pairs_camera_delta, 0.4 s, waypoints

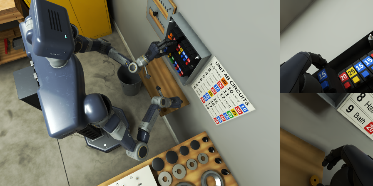R 246 77 1131, 14 34 93, 96 -29 -4, 39, tips 15 20 124, 23 73 126, 6 73 126, -10 40 66, -22 39 59. L 168 -266 907, 90 -38 20, -4 39 92, 68, tips 19 -3 125, 25 -86 125, 7 -86 125, -10 -43 56, -22 -42 51. Base. Camera 1989, 3 -39 -92

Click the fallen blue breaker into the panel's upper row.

R: position x=+0 y=+0 z=+0 rotation rx=+0.4 ry=+0.7 rz=-0.4 grip=-1 thumb thumb_x=+0 thumb_y=+0 thumb_z=+0 index index_x=+0 index_y=+0 index_z=+0 middle middle_x=+0 middle_y=+0 middle_z=+0 ring ring_x=+0 ring_y=+0 ring_z=+0 little little_x=+0 little_y=+0 little_z=+0 | L: position x=+3 y=-3 z=+2 rotation rx=-0.3 ry=-0.4 rz=+0.4 grip=-15 thumb thumb_x=+4 thumb_y=-67 thumb_z=-26 index index_x=-4 index_y=+35 index_z=-7 middle middle_x=-2 middle_y=+33 middle_z=-10 ring ring_x=+0 ring_y=+1 ring_z=+0 little little_x=+1 little_y=+1 little_z=+0 | base forward=+0 left=+0 turn_left=+0.0
